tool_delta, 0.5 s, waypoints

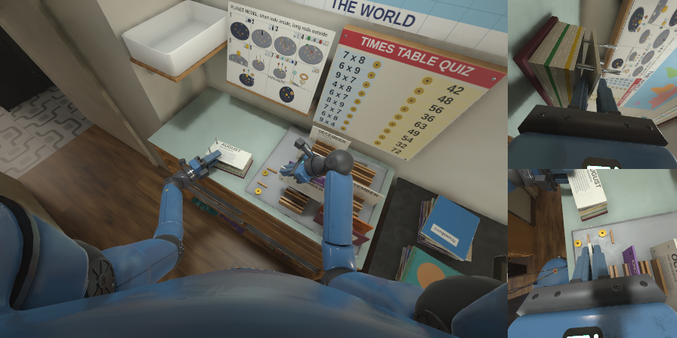R 114 653 394, -54 77 35, 54 0 84, 8. L -155 739 523, 75 -1 66, -1 -100 -1, 21. Base. Camera 821, 0 85 52, 100 0 0

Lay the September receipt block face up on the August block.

R548501474512509514492 L447502496500499501511 B500500500
